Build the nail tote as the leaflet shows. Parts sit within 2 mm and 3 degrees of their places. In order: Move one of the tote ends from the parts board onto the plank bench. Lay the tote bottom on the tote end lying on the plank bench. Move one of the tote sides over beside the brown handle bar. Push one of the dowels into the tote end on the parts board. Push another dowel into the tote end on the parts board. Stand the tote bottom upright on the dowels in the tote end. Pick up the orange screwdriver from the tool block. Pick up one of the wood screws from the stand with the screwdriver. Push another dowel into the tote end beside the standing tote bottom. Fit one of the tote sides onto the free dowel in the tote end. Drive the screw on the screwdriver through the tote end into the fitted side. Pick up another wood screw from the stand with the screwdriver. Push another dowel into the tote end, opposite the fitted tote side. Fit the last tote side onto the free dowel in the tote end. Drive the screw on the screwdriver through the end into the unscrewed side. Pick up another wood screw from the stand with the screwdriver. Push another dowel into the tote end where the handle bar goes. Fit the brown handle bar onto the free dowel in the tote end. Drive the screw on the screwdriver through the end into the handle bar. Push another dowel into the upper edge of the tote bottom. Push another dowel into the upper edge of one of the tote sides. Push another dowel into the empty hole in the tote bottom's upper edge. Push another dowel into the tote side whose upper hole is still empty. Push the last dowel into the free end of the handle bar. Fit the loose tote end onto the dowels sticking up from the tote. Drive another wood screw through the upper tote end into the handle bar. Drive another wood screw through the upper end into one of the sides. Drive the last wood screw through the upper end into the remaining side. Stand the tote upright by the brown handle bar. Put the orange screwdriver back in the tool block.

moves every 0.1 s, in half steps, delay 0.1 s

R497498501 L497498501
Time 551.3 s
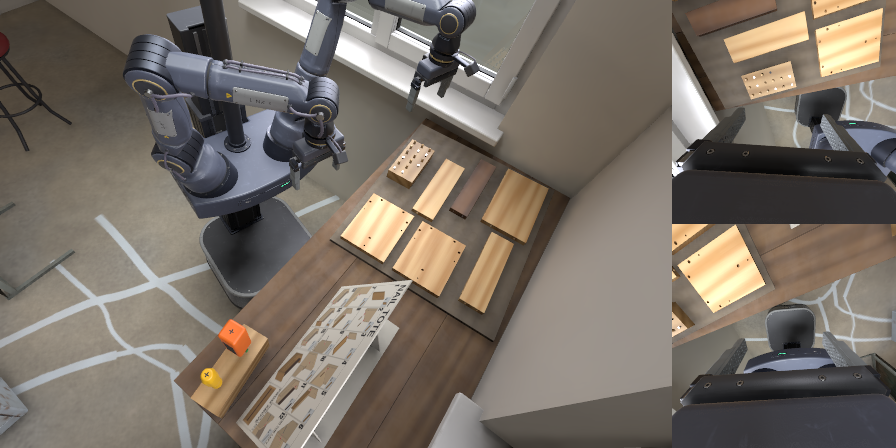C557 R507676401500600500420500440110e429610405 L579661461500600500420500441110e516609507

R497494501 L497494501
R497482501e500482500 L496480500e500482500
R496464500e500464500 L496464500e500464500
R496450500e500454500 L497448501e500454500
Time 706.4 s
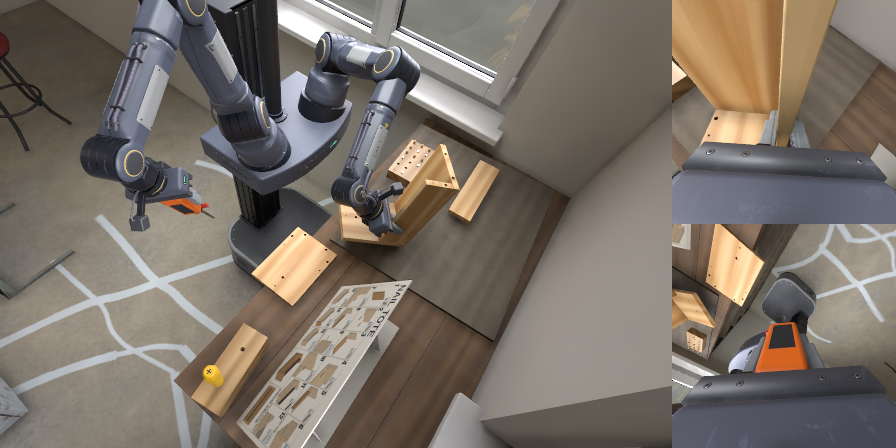C557 R434668372517594528403521487042e438586425 L567712389572570505508499400016e551632450

R432430505457464518500 L479522505506502468500e446532467
R447444504467472515500 L484516503504500478500
R465462502477482511500 L490510503503500486500
R482480502487490506500
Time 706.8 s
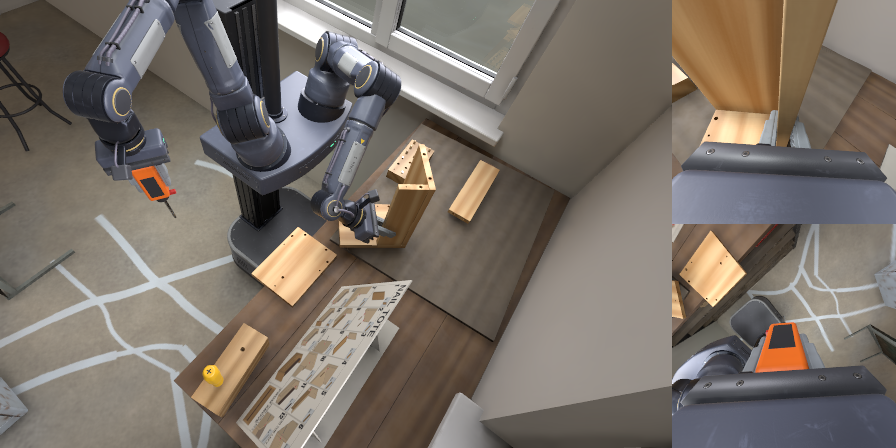C557 R423657372503600506407505464042e435586445 L564716389583555505507499400016e540638444

hold
L499502504501500498500
hold
hold
L499498502501500496500
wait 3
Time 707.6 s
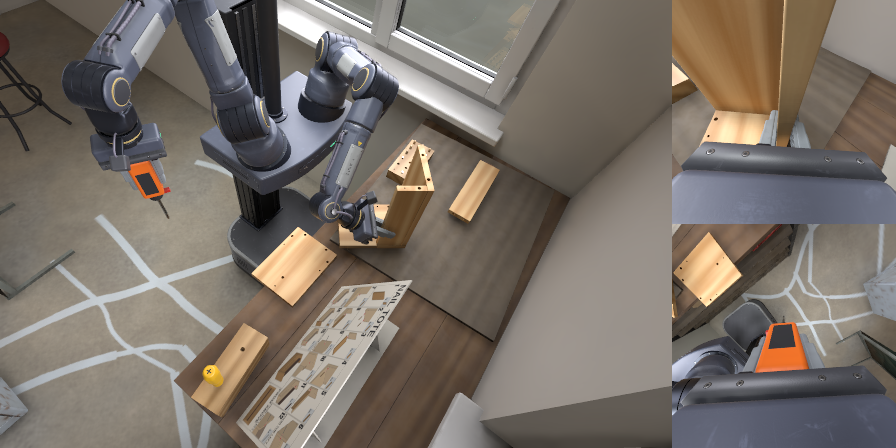C557 R421655372500600500408500460042e434587449 L563716389585553506507500400016e539639443

hold
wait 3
L499498502501498498522
L499498502500500500500
hold
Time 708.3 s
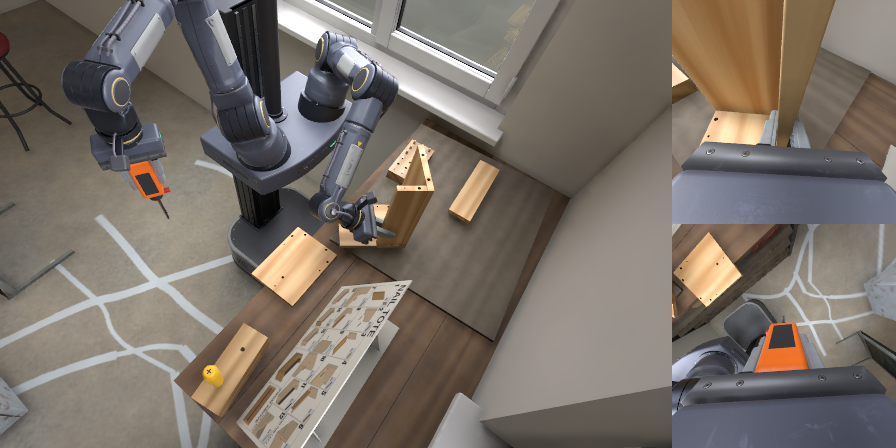C557 R421655372500600500408500460042e434587449 L563716389585552506507500400016e539639443

hold
hold
hold
hold
R512498507502500501500 L492496504499500502500
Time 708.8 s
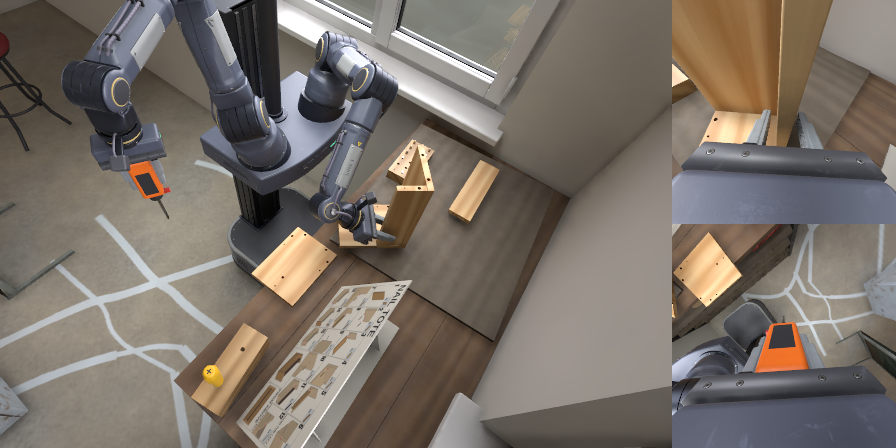C557 R420655372500600500408500460042e434587449 L563716388585552506507500400038e539639443

R532502512504500501500 L477488504
R563510521509498503500 L459476502499500502500
R595516531514496503500 L438462500
R616518537516496504500 L429454508500502504500
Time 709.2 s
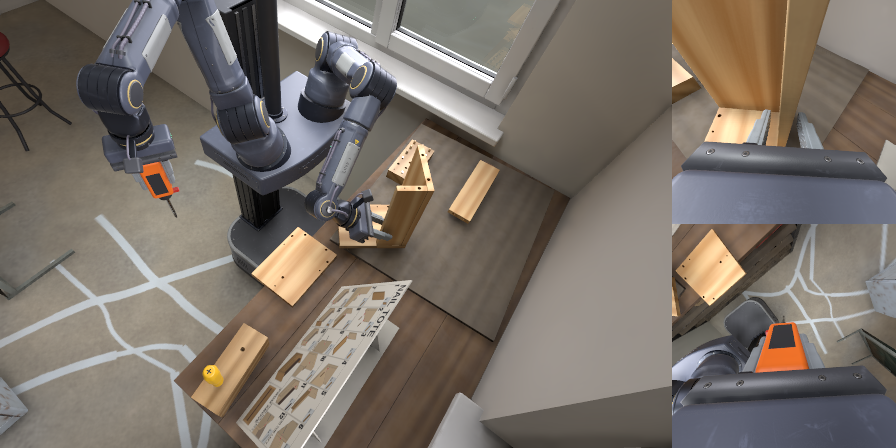C557 R427656374499600503409500460042e434587449 L559714389584553506507500400038e537637443

R620518538516496504500 L432452522503508510500
R621518541516496504500 L449454551508514518500e521438536
R621518543514496503500 L463460582511520528500e555422559
R619518546509496503500 L487464604513522533500
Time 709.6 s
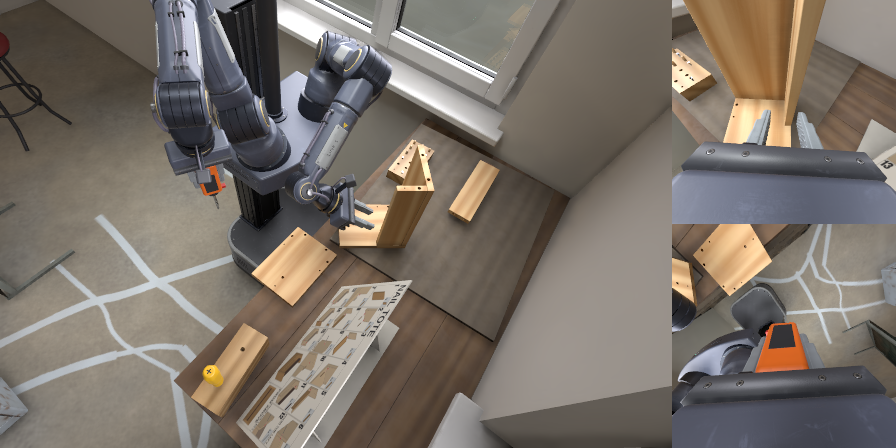C557 R451660381494599514410501457042e433587446 L545705393581559503501503400038e534628447

R618516550509494503500 L507466614514520531500
R620516555508494503500 L527468617516516527500
R616514556506496502500 L542474612513510522500e574446604
R615512558503498503500 L557476611512506519500e572454612
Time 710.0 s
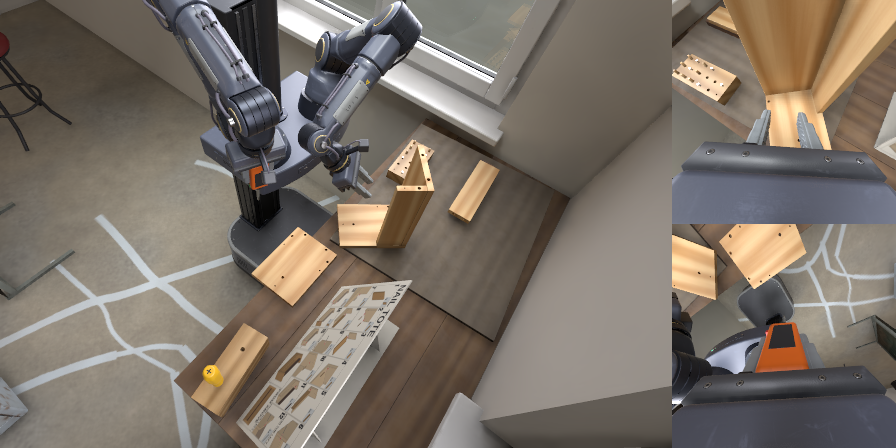C557 R476664390490597520411501454042e433587437 L546698414567574498485511402038e550611465

R614510560501498503500 L565478605511504517500e559460616
R614510561500496500500 L573478602509502516500e548462624
R614512566499496497500 L575480602507500515500e534466632
R614510568497498497500 L576480601507498515500e518468637
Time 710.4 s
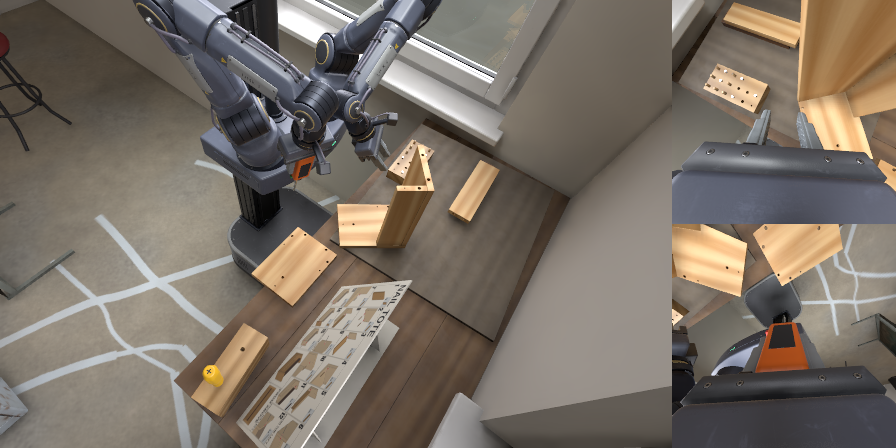C557 R496667400487597521412499452042e438588420 L557694433558581501480515403038e562602489

R611510569497500497500 L572480599506498517500e499472636
R612510571495502496500 L569480600505498521500e479472637
R610510571495502496500 L567480602502498522500e458472631
R611510573493502495500 L561480606500500523500
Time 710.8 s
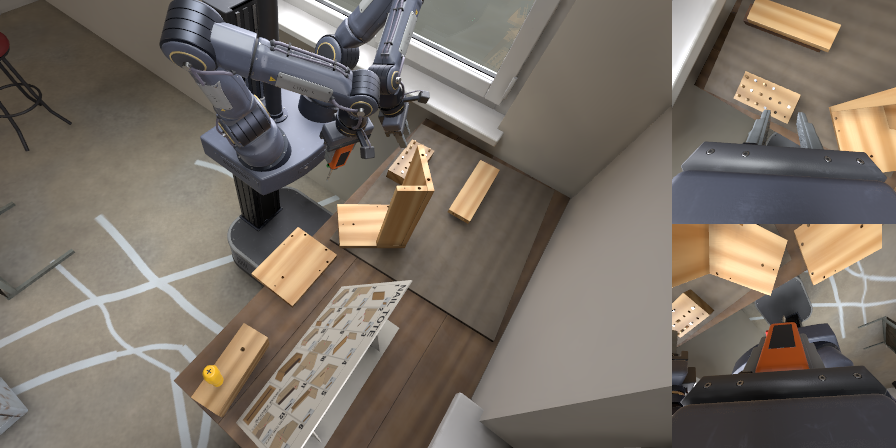C557 R522670416488598518413499451042e453592401 L574689456546589505478517404038e562596518

R608512572492504493500 L552482607499500525500
R606512571492506493500 L544486610496500522500
R608514572492506493500 L540490615495502519500
R609514575490506492500 L533496619493504512500
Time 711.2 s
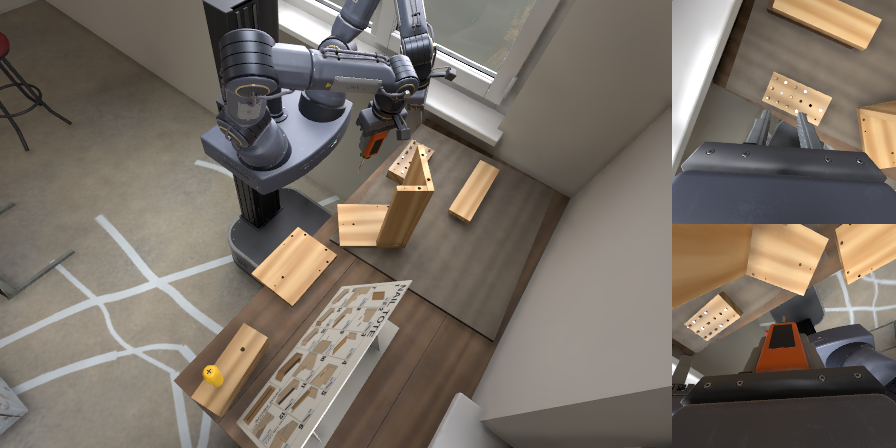C557 R544673430492599513412499453042e477598396 L585686478530595504476511404038e545590539

R609514575488506491500 L530500620490504505500
R603516572488508491500e610534556 L527506617489504496500
R598518568488508491500e599538560 L524512613489504490500
R582528556489506494500 L520512597490504486500
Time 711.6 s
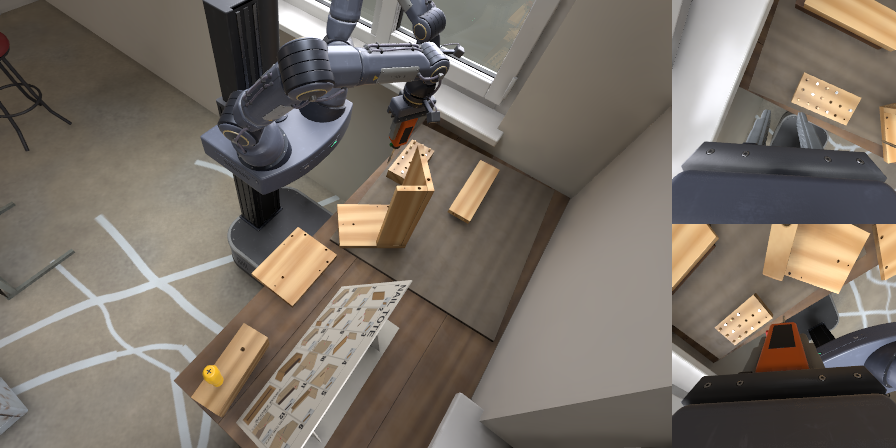C557 R566677445496600506410499457042e501603405 L592686502525597496474503404038e524587543

R556540540491504495500 L513510573494504487500
R527542519 L506504541497502490500
R511538504499502497500
R501522498
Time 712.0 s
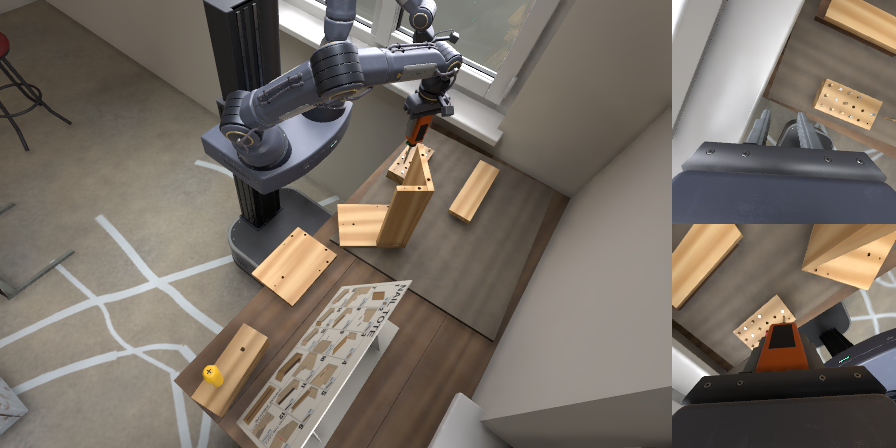C557 R578684455499600500408499460042e513610414 L596689518533594490472500404038e517586542

hold
hold
hold
hold
hold
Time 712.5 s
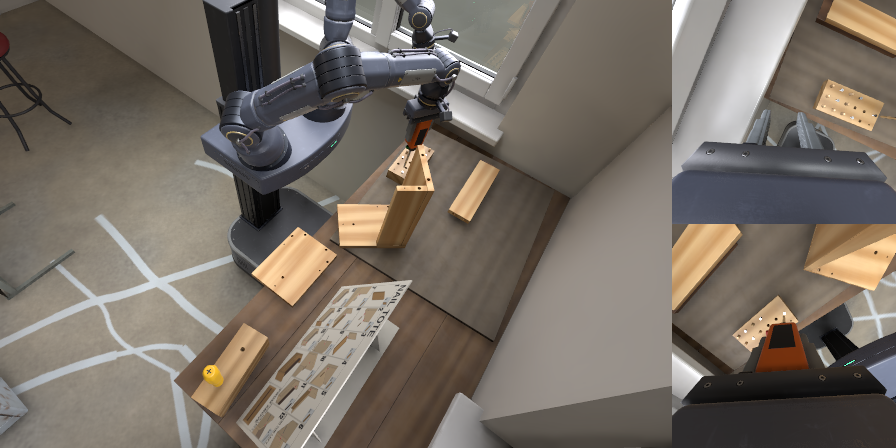C557 R579688455500600500408500461042e514611414 L596689518534594490472500404038e516586542

R497498497 L496498499
R495498496 L495498496
hold
hold
hold
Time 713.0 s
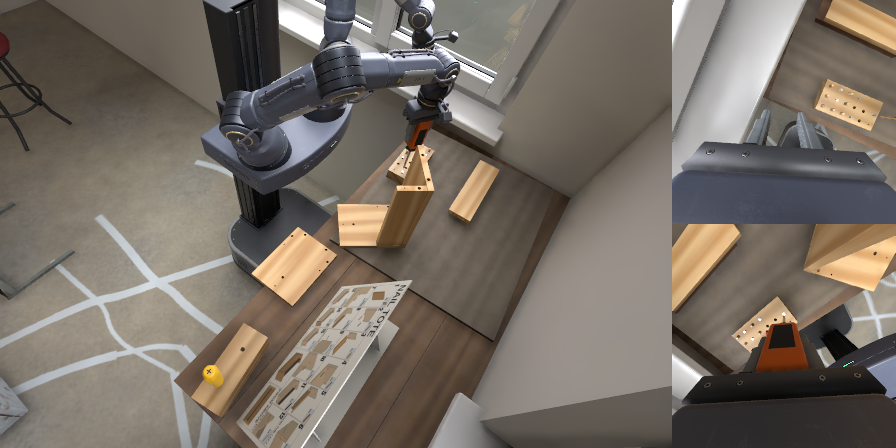C557 R579688454500600500408500460042e514610413 L596689518534594490472500404038e516586542

R498506499
R498518499
R498520499
R498516499
R496510499
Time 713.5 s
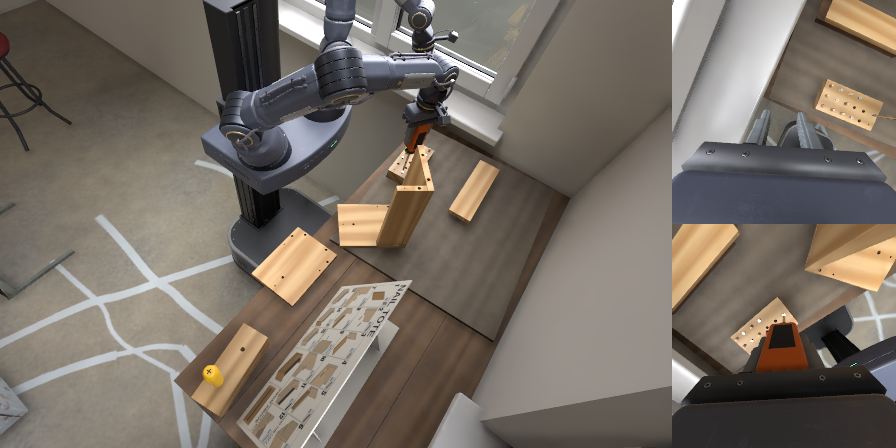C557 R579691454500600500408500461042e515611413 L596689518534594490472500404038e516586542

R496508500
R496506500
hold
hold
